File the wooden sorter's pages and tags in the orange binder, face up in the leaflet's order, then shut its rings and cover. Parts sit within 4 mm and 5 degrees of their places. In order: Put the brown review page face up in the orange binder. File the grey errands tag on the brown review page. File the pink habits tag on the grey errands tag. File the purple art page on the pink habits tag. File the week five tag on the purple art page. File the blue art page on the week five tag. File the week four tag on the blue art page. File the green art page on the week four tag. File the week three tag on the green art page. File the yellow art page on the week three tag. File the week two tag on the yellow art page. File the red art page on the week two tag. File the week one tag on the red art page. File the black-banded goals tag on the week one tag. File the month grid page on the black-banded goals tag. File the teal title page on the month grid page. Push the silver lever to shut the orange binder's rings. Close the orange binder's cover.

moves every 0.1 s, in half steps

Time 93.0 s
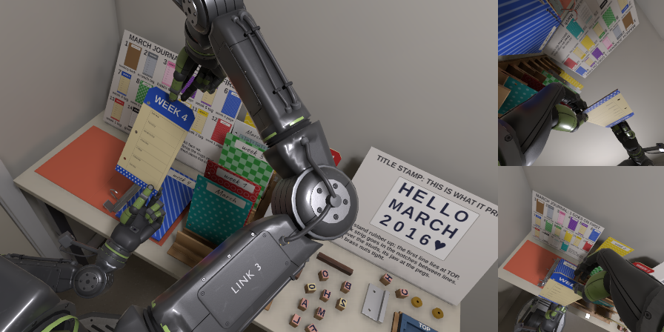C550 R487604375462590481538534586015t515532624i524562626m505561625r490541558l478541554e538587308 L475658351536415538467451420000t515459624i525448625m506448625r490458556l478459551e380685312

R554502515509502495500t500499500i499501499m501502500r500499503l501498505 L487534491476500505500
R574528518515504494500r500500506l501500503 L490532495466500506500
R579548514518504491500r500499505 L494528495464500506500e491502463
R579558513518504491500i500499500r500499505l500500502 L495526497464500506500e492502467
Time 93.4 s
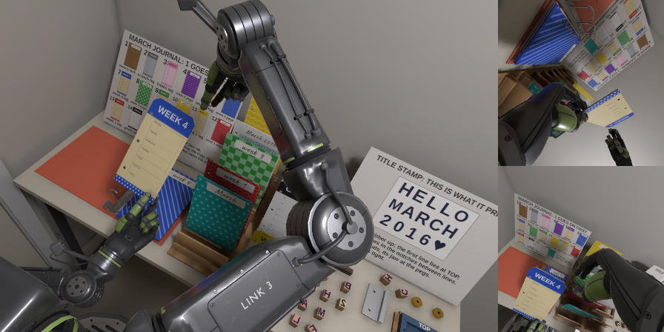C550 R504612379467594492542522588016t515532624i524563625m506562625r490540564l478540557e544592302 L474666351539428557470431434000t515459624i525448625m506448625r490458556l478459551e377686305

R577560515518504491500r500500502 L493526498464500506500
R575558516520504490500 L491526498464500506500
R575558516520504490500 L491524498464500506500
R573560514518504491500l501499501 L492524500464500506500
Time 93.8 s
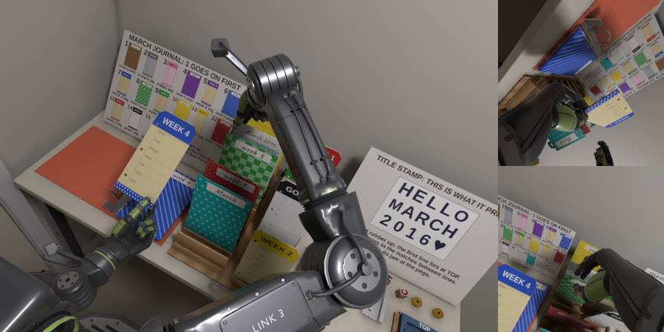C550 R522626383474596506546507589015t515532624i524562625m506562625r490540566l478540559e551602292 L473673351543449575474414456000t515459624i525448625m506448625r490458556l478459551e376686297

R568566513516502491500e524536460 L492526500462500507500
R551558510513502494500 L492526500462500507500
R524538503 L492526500464500506500
R502522499 L492526502464500506500
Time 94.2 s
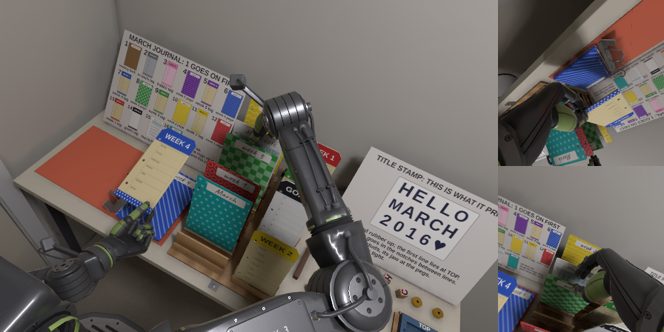C550 R532637385477596513547499588015t515532624i524562625m506562625r490540566l479539560e555608286 L472680352545474585479404481000t515459624i525448625m506448625r490458556l478459551e377685291

R496508499501500498500 L492524500464500506500i494519491r500499500e516504497
R498502499 L492530500464500506500
L494540502466500506500
L496540501474500505500
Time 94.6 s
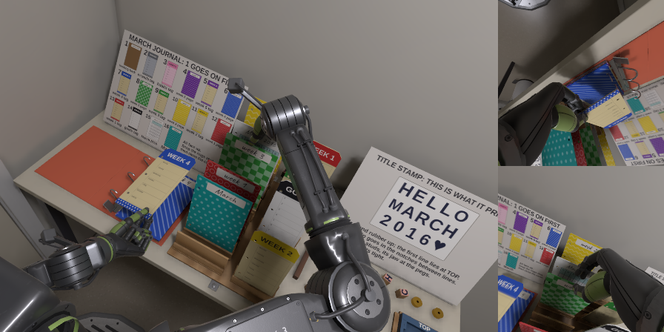C550 R532638385478596514547498588015t515532624i524562625m506562625r490540566l479539560e555609286 L471689353546499589484401507000t515459624i523448625m506448625r490457556l478459551e380685290

L496532501487500504500
L496522501
L496512501
L498504499
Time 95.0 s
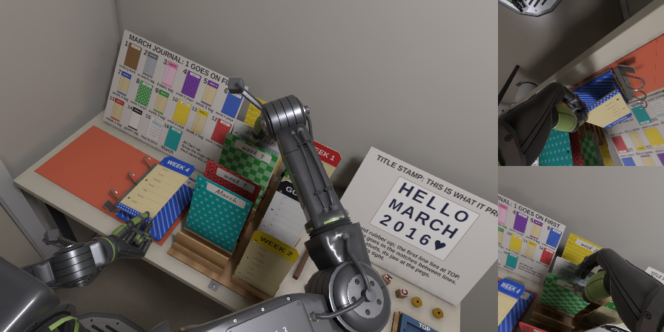C550 R532638385478596514547498588015t515532624i524562625m506562625r490540566l479539560e555609286 L470693353545503589486402510000t515459624i523448625m506448625r490457556l478459551e380685291

L498500499
hold
hold
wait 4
R496508499 L494502502500498500500
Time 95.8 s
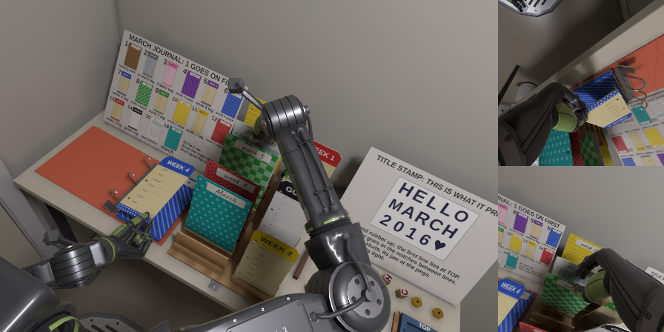C550 R532638385478596514547498588015t515532624i524562625m506562625r490540566l479539560e555609286 L470694353546503589486402510000t515459624i523448625m506448625r490457556l478459551e380685290

R493518498502502499500 L492508502500496500500
R493524496 L492508502500496500500
R494524495 L494506502
R494522495 L496508499500498500500
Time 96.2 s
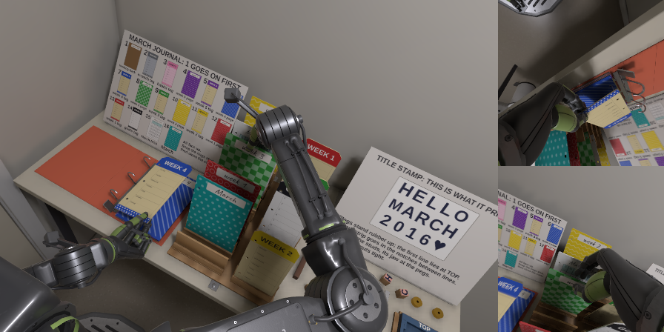C550 R531644384478596515548498588015t515532624i524562625m506562625r490540566l479539560e555612285 L469696354543503590486402510000t515459624i523448625m506448625r490457556l478459551e380685290

R496518495 L498510499
R497510497 L498510499
L498510501
L496508501496500495500
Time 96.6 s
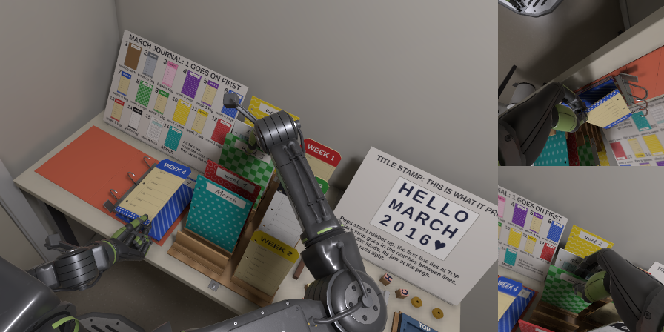C550 R531646384478596515548497588015t515532624i524562625m506562625r490540566l479539560e555613284 L469698354543503590486402510000t515459624i523448625m506448625r490457556l478459551e379685290

L496504501495500489500
L494502500493500483500
L496498501492500481500
L498498501495500489500
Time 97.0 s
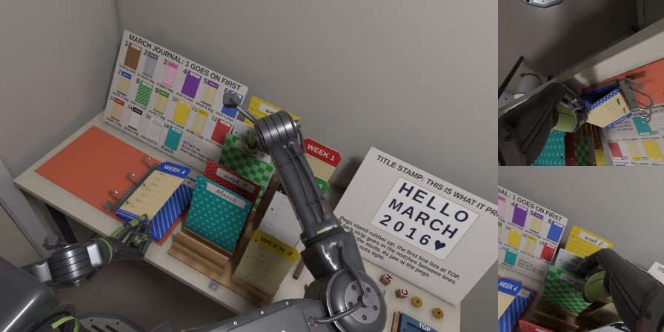C550 R531646384478596515548497588015t515532624i524562625m506562625r490540566l479539560e555613284 L469699354543504590474405516000t515459624i523448625m506448625r490457556l478459551e376685290

hold
hold
hold
R497500497t500504500i500496500m500495500 Lt502482493i498510496m500509496
R497504497 L495498497t501500500i500501500m500501500
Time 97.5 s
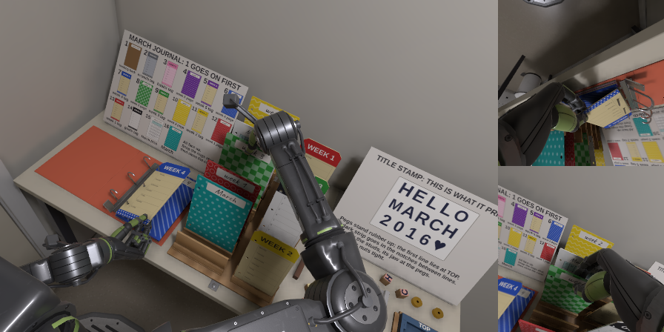C550 R531646384478596515548497588012t515533624i524560625m506560625r490540566l479539560e555613284 L469699354543504590474405516000t515459624i523448626m506448625r490457556l478459551e376685290

Rt500504500i500496500m500495500 L494496495t500502500i500498500m500498500
Rt500504500i500496500m500495500 L492496488499500498500t500503500i500496500m500496500
R496498499502500499500t500504500i500496500m500495500 L483492470t500509500i501488500m500489500r500501502l500501501
Rt500504500i500495500m500495500 L476482453t500517500i500484499m500483500r500502504l501503503e473492472
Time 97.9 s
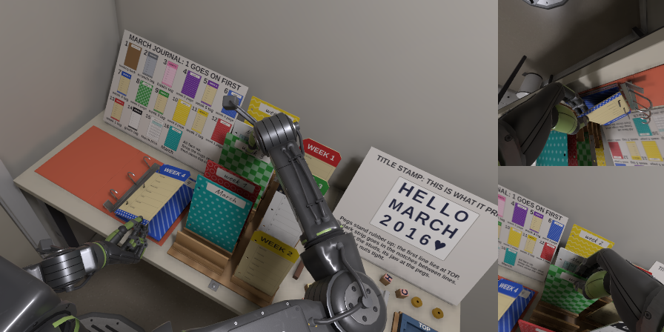C550 R531647384478596515548497588002t515538624i524555625m506554626r490540566l479539560e555614284 L466698349543504590474405517011t515466624i523440626m506440625r490458557l478459552e374684287

Rt500504500i500495500m500496500 L481458464502500499500t500513500i500487500m500487500r500501503l500502505
R498496499t501505498i499498499m500497498 L492440488506500500500i500493500r500501506l500501503
R498494501t502519492i498492496m499491495r500500498l500501498 L501440502518500499500l500500502
R501484502t504532484i496487493m498485491r500500497l501500497 L505448503529498498500r500501505l500499503
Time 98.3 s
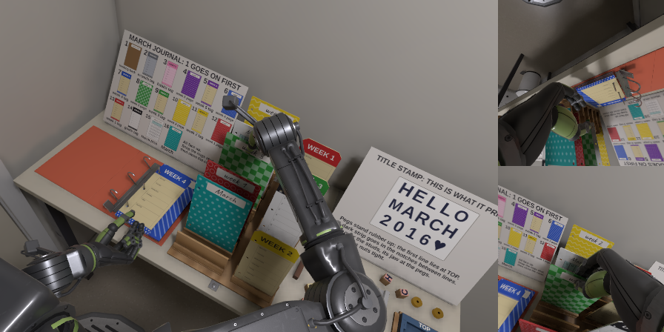C550 R531646384478596515548497588000t515541624i523553625m507553625r490540565l479539559e555614284 L465686347543495590473404508031t515477624i523430625m506430625r490459563l478461556e373684284

R501460504t505534481i496484492m498483490e498478509 L506458500535498498500r500500502
R500434506r500500497l501500497e497468511 L504468501537498498500r500500502l500499503
R500412506501500498500i498483492m497482489r500500497e496460514 L504472499537498498500
R502396508503500497500l500500498 L504472501537498498500l501500501
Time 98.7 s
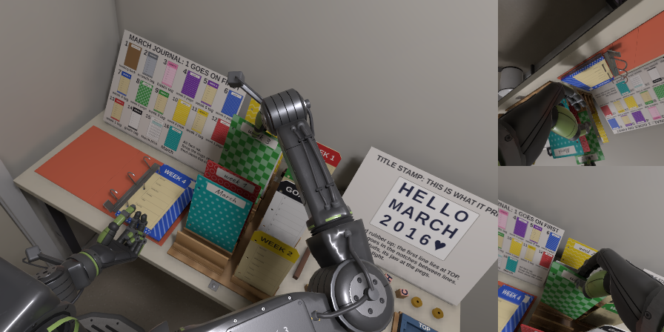C550 R532631385479596516548496588000t516542623i523553625m506552625r490540561l479539555e555607286 L467678347542470586472406481031t515477624i523430625m506430625r490460566l478460559e372683284

R504392507505500496500t504532483r500500497l500500498 L505474503537500498500l501501501
R502390508506500498500 L505472503535500498500
R500390506506500498500t503532482i495485492r500501497l500501498 L505474503535498498500
R497392503 L505474503537498498500
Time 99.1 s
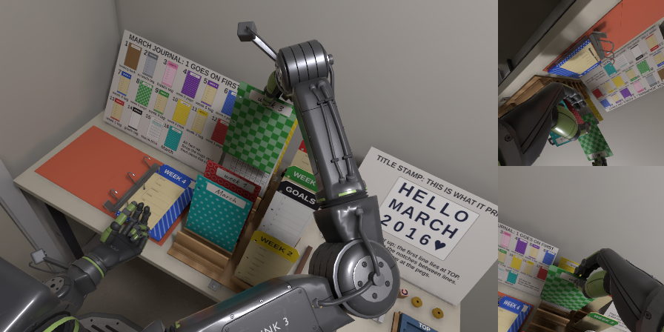C550 R533607387480596520548492587000t515541624i527550624m506552625r490540558l479540553e552598290 L469672347540448575470415457031t515477624i523430625m506430625r490460566l479461560e372684287

R479398500501500502500e480446518 L505472503537498498500
R455410496495500506500t505534481i493489495r499501499l500501499 L504470501535500498500
R430438487489500512500 L503470503535500498500
R407464481484500517500 L504472505535498498500
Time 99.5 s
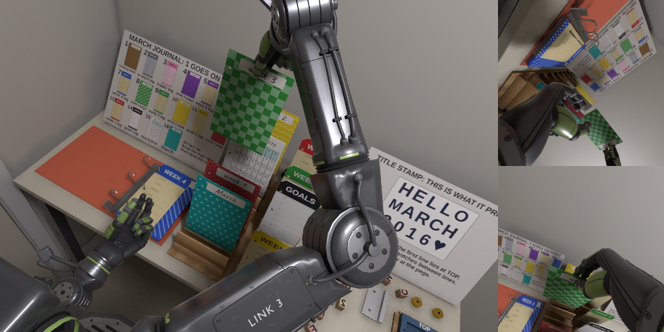C550 R521591385473595515548500588000t515541623i526552625m506552625r490541557l478541552e547587295 L470665347539429558469430435031t515477624i523430625m506430625r490460566l479461560e373685295

R400482477481500520500i494486493r500501499l500501499 L506472505535498498500
R397494476479498521500 L505472503534498496500
R400512477479498521500 L505476503529500498500
R404530478481498520500e483506526 L502482501520500498500
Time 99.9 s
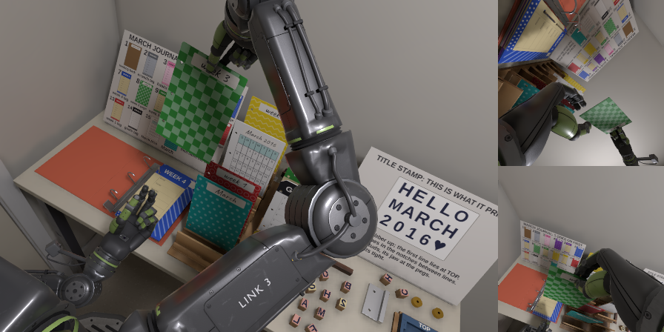C550 R499592380459591501545520587000t515541623i525551624m506552625r490542556l478542551e541585302 L472659348537416540468448421031t515477624i523430625m506430625r490460566l479461560e375686303

R412550478482500518500e491520519 L500490500510500499500
R423560479486500515500e495530518
R444554485489498512500e498530513
R464534490492498509500
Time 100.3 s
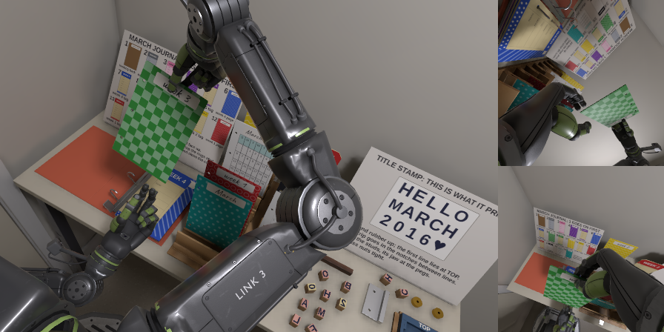C550 R484604377449586492542533584000t515541623i525551624m506552625r490542556l478542551e540590306 L472659348537415538468450419031t515477624i523430625m506430625r490460566l479461560e376686305

R482516495
hold
hold
hold
Rt506533482i494485492r500501499
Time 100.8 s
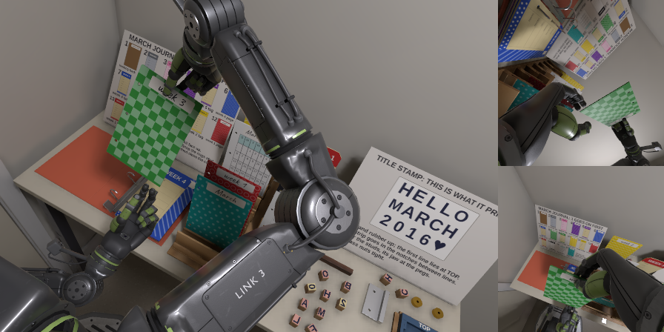C550 R483605376449585491542534584000t515541623i525551624m506552625r490542556l478542551e540591307 L472659348537415538468450420031t515477624i523430625m506430625r490460566l479461560e376686305

L498498501t500495500i500505500m500505500
L503500512504500499500
L511502524506500498500i500505500m500505500
R498498499 L515504529506500500500t500496500i500506500m500505500
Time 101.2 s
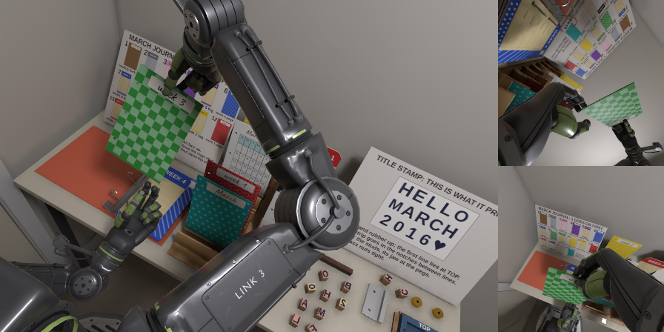C550 R483605376449585491542534584000t515541624i527550624m506552625r490543556l478542551e540591307 L474659351536414536468452418022t515472624i523435626m506435625r490460566l479461560e377686307

L514500527506500500500t500496500i500505500m500505500e519500530
L514484521508498498500i500506500m500505500e519500528
L512470513510498497500t500496500i500506500m500505500
L509472508t500496500i500506500m500505500
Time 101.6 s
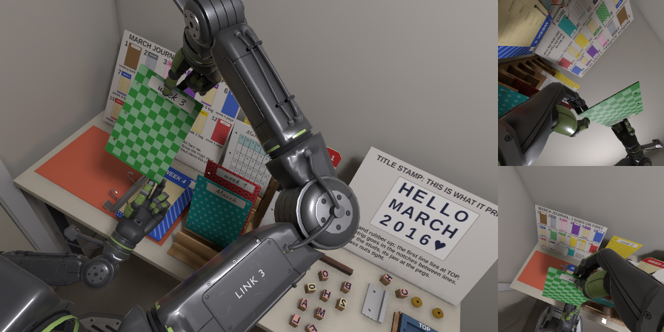C550 R483605377449585491542534584000t515541624i527550624m506552625r490543556l478542551e540591307 L477656355535412531468458415010t515468624i524443626m506441625r490460566l479461560e381686313

Rt507534481i492485493 L506480505t500496500i500506500m500505500
Lt500496500i500506500m500505500
L498494501t500496500m500505500
Lt500496500i500503499m500504500
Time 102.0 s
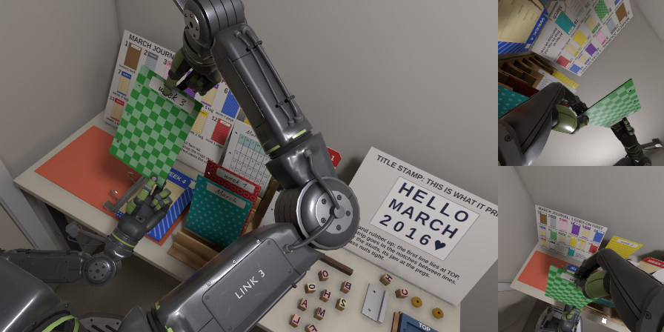C550 R483605376449585491542534584000t515541623i524552625m506552625r490543556l478542551e540591307 L478654356535412531468458415001t515463624i524448626m506448626r490460566l479461560e382685313

Lt500499500i500503499m500501500
Lt501487495i498509496m500505496r500500499l500500499
Lt503474488i495515494m499511493r500500497l500500497
Lt505465481i494520491m499516490
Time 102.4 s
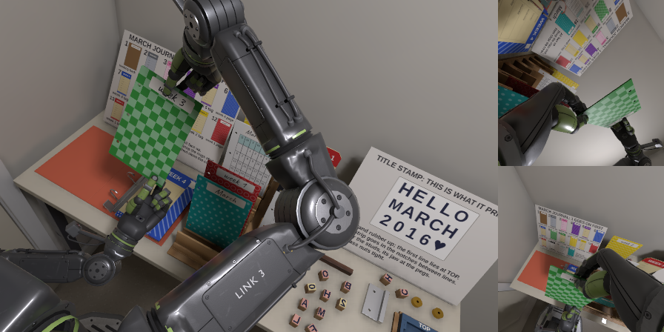C550 R483605376449585491542534584000t515541623i524552625m506552625r490543556l478542551e540591307 L477654356535412531468458415000t515461624i523449626m506449624r490460565l479461559e382685313

Li495520490r500500497l501500497
Lt505467482i498522489m499515491r500500497l501499498
Li496520490l501499498
Lr500500497l500500498
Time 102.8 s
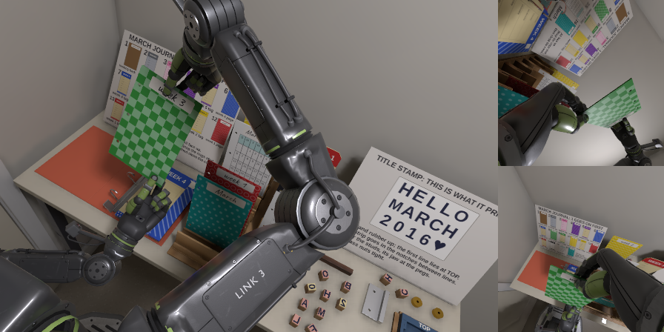C550 R483605376449585491542534584000t515541623i524552625m506552625r490543556l478542551e540591307 L478654356535412531468458415000t516461624i523450626m507450624r490460561l479460555e382685313

Lr500500497l500500498
Rt505526487i497487494m499487492
R497500497t502509497i499496498m500495498 L497502497r500499497l500499498
R495502497t500499500i499501500m501501500 L494504495
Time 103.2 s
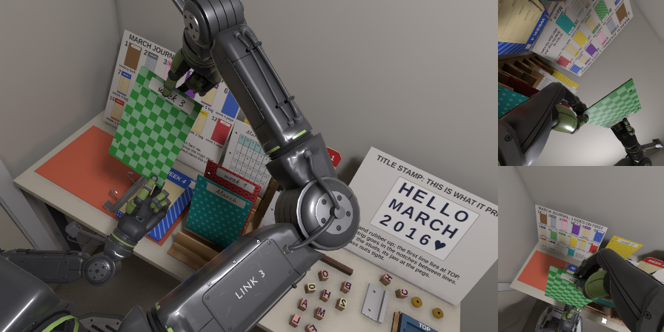C550 R483606376449585491542534584000t515540624i525552625m505552625r490543556l478542551e540591307 L477654356535412531468458415000t516461624i523450626m507450624r491459558l479460553e382685313

R495504497t500497500i499504500m502503500 L494506495
R497502497t500496500i500505500m500505500 L494508495t503466482m498514492r499499499l500499499
R506488498t501492500i500509500m500510500r500498504l501498502 L491518492500500500500
R519476501m500508500r500499503l500499503 L488528489496500501500
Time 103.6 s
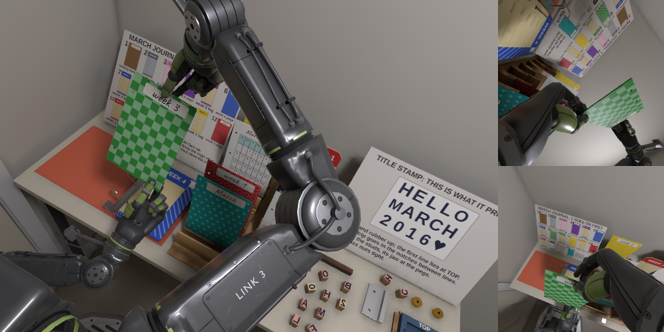C550 R484605376449585491542534584011t515533624i524559625m506560625r490542557l478541552e540592306 L476658355535412532468457415000t516461624i523450626m506450624r490458556l478458551e381686313

R548482499501500496500t500496500m500505500r500498507l501498506 L490530486484500503500i494519491r500498499
R576500495502498491500m500501500r500499504l500499504 L496528487472500504500
R590518493502496487500t500501500 L500524487468502503500
R593530490502496487500r500500502l500500502 L501522489466500506500
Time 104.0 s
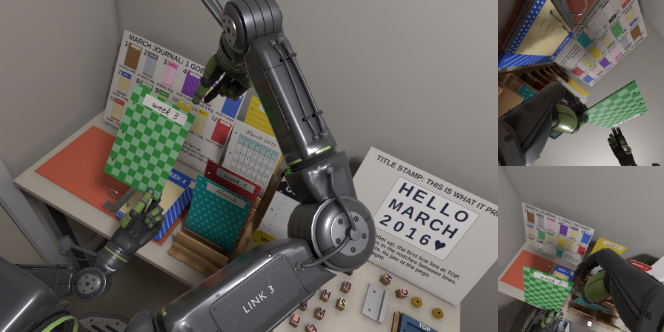C550 R501606375455589491542530585016t515531624i524562625m506562625r490540562l478539557e545592301 L476665353538421549470440426000t516461624i525451625m506450625r490457556l478458551e379686305

R591536490502498487500r500500502e532518459 L500520492466500506500
R589538491502498485500r500500502e529516458 L500520492466500506500
R586536489502496485500r500500502l500500502e525518464 L500520492466500506500
R586536489502496487500r500500502e524518460 L500520492466500504500
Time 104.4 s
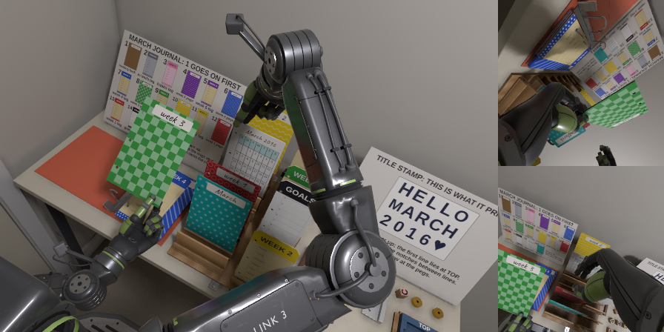C550 R521615373464593491543525587016t515532624i524562625m506562625r490540565l478539559e551597292 L476671352542439567473421445000t516461624i525451625m506450625r490457556l478458551e380686294

R587536491502498487500 L500520492466500504500
R589534491504498484500l501500500 L500520492466500506500e511494468
R589534491504498484500 L500518494466500506500e511496486
R587536491502498487500 L500520494466500506500e511500503
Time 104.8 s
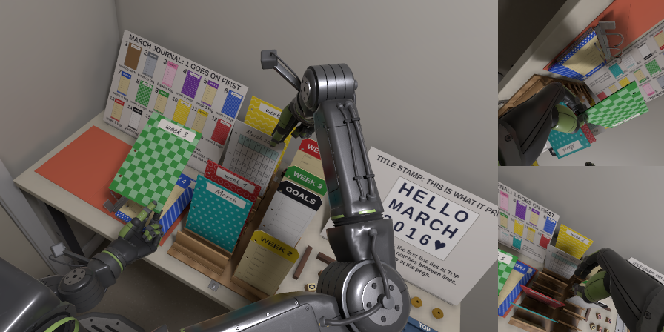C550 R542624371474596493544519588016t515532624i524562625m506562625r490540566l479539559e555600284 L477676351544460580477408467000t516461624i525451625m506450625r490457556l478458551e382685287

R587536491502496487500 L500520494466500506500e512502511
R587536491502496487500 L500518494466500506500e514502519
R583542491502498487500 L500518494466500504500e517504522
R574546491502498487500 L502520493466502504500e517504524
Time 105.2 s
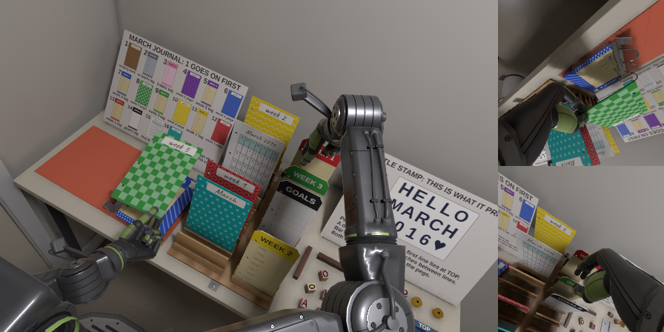C550 R562633369484598493543513589016t515532624i524562625m506562625r490540566l479539559e557604278 L477682350545484588481402492000t516461624i525451625m506449625r490457556l478458551e384685291

R546536493 L502530493466502506500e515502529
R516524497501500496500 L501538496470500505500e511502530
R500514500501500498500 L498534499480500504500e504502520
R496506499 L496526501e498500507
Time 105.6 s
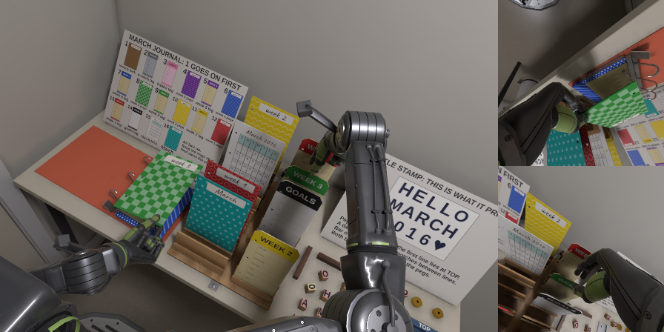C550 R566638369486599494543511589016t515532624i524562625m506562625r490540566l479539559e558607276 L478690349546502589485402510000t516461624i525451625m506450625r490457556l478458551e386686296

L498516499e498500501
L498508499
hold
hold
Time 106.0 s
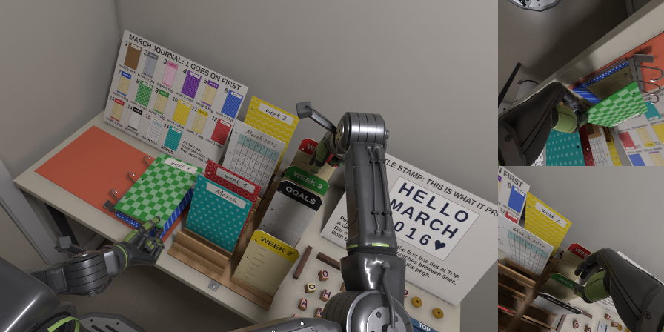C550 R566639368486599494543511589016t515532624i524562625m506562625r490540566l479539559e558607276 L478692349546502589485402510000t516461624i525451625m506450625r490457556l478458551e385686296

hold
R495506497 L492504502499504496500
R494514495 L487510504495508491500
R494520493 L486510502495508491500
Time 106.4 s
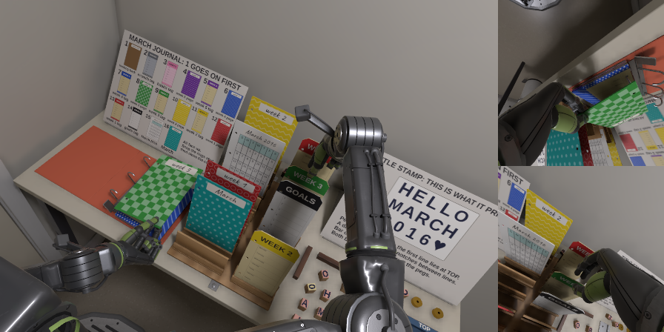C550 R566640368486599494543511589016t515532624i524562625m506562625r490540566l479539559e558608275 L477694350548502587482402512000t516461624i525451625m506449625r490457556l478458551e382686297

R493520496 L488508501498506494500
R494520495 L492508502499504496500
R496516495 L498510501
R497508497 L498512499
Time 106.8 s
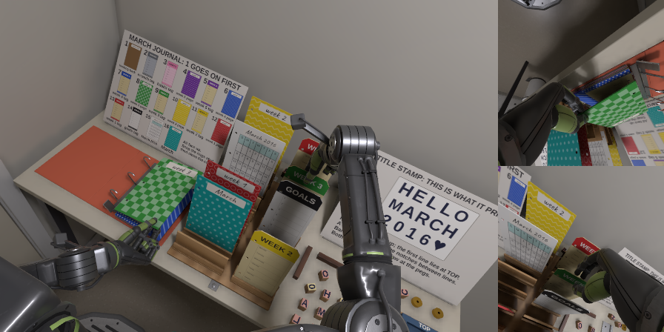C550 R566645367486599494543511589016t515532624i524562625m506562625r490540566l479539559e559610274 L476697350551502586480403515000t516461624i525451625m506449625r490457556l478458551e378686299

L498512499
L498512499
L496512499499500496500
L496508501495500489500
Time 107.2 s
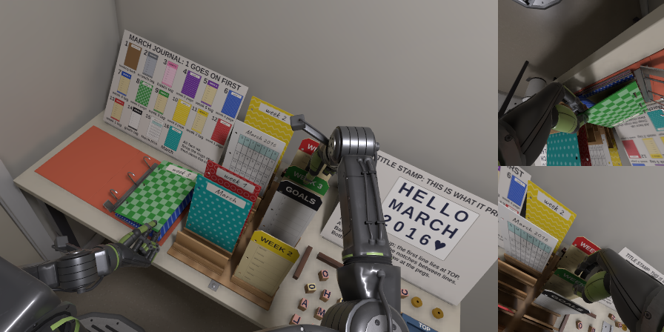C550 R566646367486599494543511589016t515532624i524562625m506562625r490540566l479539559e559610274 L475700350551502586478404515000t516461624i525451625m506449625r490457556l478458551e377686298

L497502503493500483500
L496498501495500489500
hold
hold
hold
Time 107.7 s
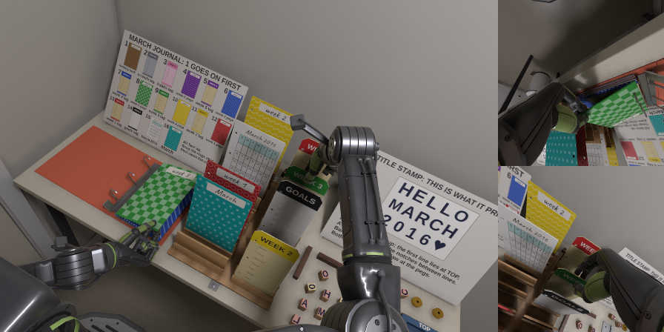C550 R566646367486599494543511589016t515532624i524562625m506562625r490540566l479539559e559610274 L475700350551502586472406519000t516461624i525451625m506449625r490457556l478458551e375686298

R498500499501500498500t500504500i500496500m500495500 Lt501481493i496509497m499508496
R497504497503502497500 Lt499500500i500499500m500501500
Ri500496500m500495500 L496496495t500502500i500498501m500498500
R498498499500500500500t500503500i500496500m500495500 L492494488t500504500i501496501m501496500
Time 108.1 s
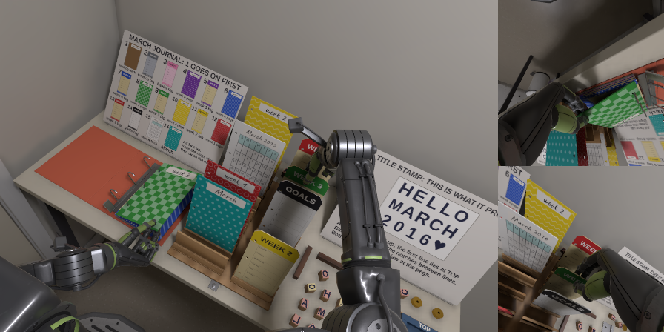C550 R566647367487599495544510589007t515536624i524558625m506557625r490540566l479539559e559610273 L475699350551502586472406519000t515464624i524449626m506448625r490457556l478458551e375686298

Rt500503500i500496500m500495500 L482492468t500509499i501487500m500489499r500501502l500501501
Rt500503500i500496500m500495500 L474484453t500517500i501480500m500481500r500504504l500502504e476494474
Rt500503500i500495500m500496500 L480460466502500499500t500511500i500483500m500485500r500501505l500501503
Rt500504500i500496500 L493438490508498498500i499491499m500492500r500501503l501501505
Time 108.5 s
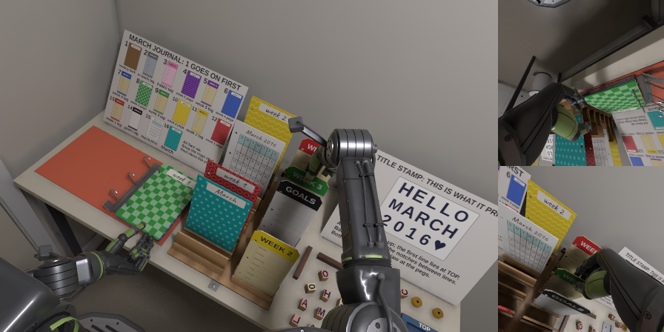C550 R565646367487599495544510589000t515538624i524553625m506553626r490540566l479539559e559610273 L471693343551501586472406518032t515477624i525430626m506430625r490459560l478460554e371685294

R498494501t500506498i499498499m500497498 L499438502518496497500r500499504l501501504
R501486502t502520491i497492496m499491494r500500497l500500498 L499448504529496498500t500499500l501501504
R501462504t504532483i496486493m499485490 L499460504535496498500r500499503l500500502
R500436506502500499500t505533482i496485492m498483490r500500497l500500497 L499468502537496498500r500500502l500500502
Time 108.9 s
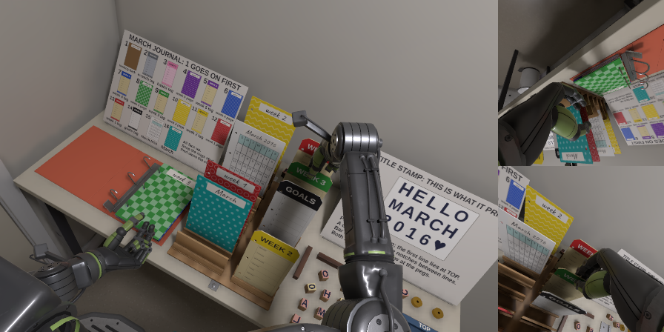C550 R566641368487599495544510589000t515541623i522552625m505552625r490540563l479540558e559609274 L472682344549481585470405496031t515476624i524430625m506430625r490458564l479461559e373685292

R500412506503500497500i497484492m499482490r500500497 L497472503536496496500l500500501
R500398508503500497500t505531483i499483491m500483490r500500497l501501498 L497472505534494496500r500501501e499502511
R500394508503500497500i502482491m499486491r500500497l501501498 L497472505535494498500r500501501
R502394508503500497500t503531483r500500497l501501498 L498472507537496498500
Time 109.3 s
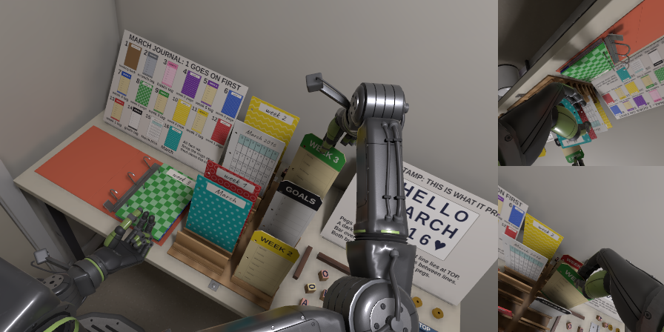C550 R567620370489599498544507590000t517541623i522553625m505550624r490540560l479540555e557602279 L472676345545458579468410470031t515476624i524430625m506430625r490459565l479461560e372685294

R502392506504500499500 L500472506537496498500
R500392506506500498500t500531483i496484492m499485491r500501497l500500498e483446522 L500470506534496496500r500500501
R495394506 L497470505534496496500
R485400504l500500498 L497472505535496498500
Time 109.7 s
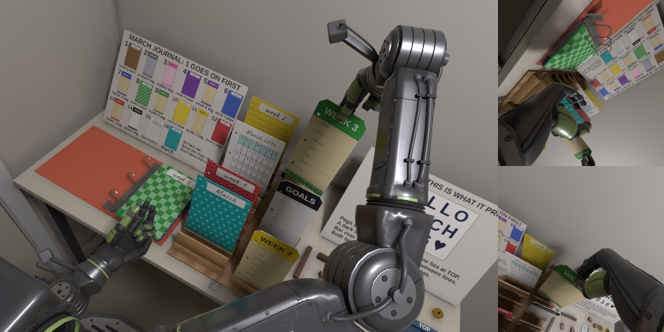C550 R567600371490599501544504590000t518541623i522553625m506550624r491541558l479541553e553590284 L472669346542439567467420449031t515476624i524430625m506430625r490460566l479461560e373685298

R452424506499500502500 L498472507535494498500
R421452506494500508500t500531483i498482492r499501499l500501499 L498472509537494498500
R404482505489500512500 L498470509537496498500
R397502503487500512500 L498470507534496496500
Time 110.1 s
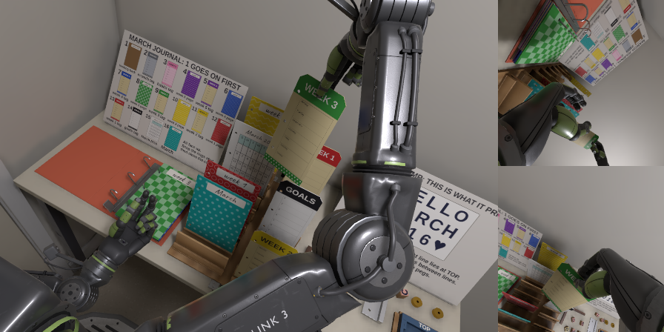C550 R550589372483598495543512589000t517542623i519554625m506549624r490542556l478541551e548584291 L472662347539421547468440426031t515476624i524430625m506430625r490460566l479461560e375686305

R397510503487500512500t499531483i499481490m499487492r500502499e485494521 L497476505526496497500
R396510501487500512500 L499482502520498498500
R396510501489500514500 L498490501
R394512502489498514500t498531483i496485493m499485491
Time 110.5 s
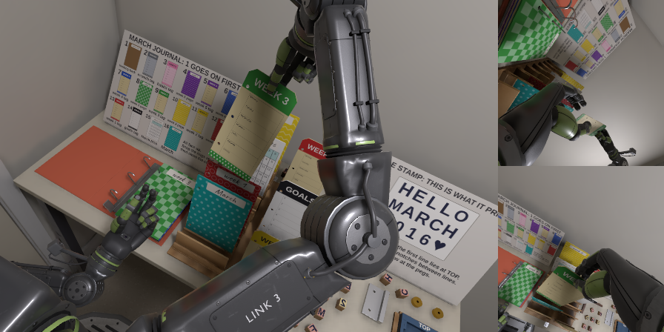C550 R527592373474596487541523588000t517541623i525552624m505551625r490543556l478542551e545583296 L472659347537415538468450419031t515476624i524430625m506430625r490460566l479461560e376685310

R397516503487498514500
R397520503487500512500
R399526502487500512500
R400534500487498514500e478512531
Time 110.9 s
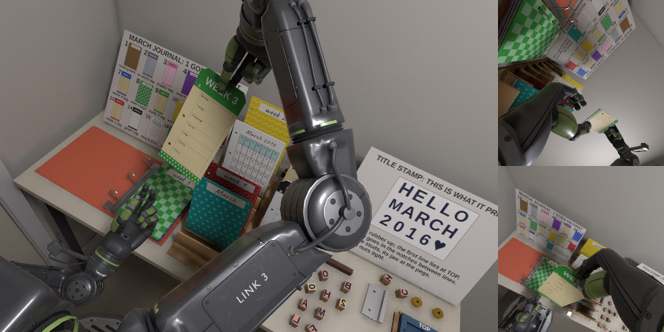C550 R505598374465591478538536585000t517541623i523553625m507551625r490543556l478542551e540585304 L472659347537415538468450419031t515476624i524430625m506430625r490460566l479461560e376685310

R404540501489498514500
R409540502489500512500
R429532500492500509500
R452520499495500506500
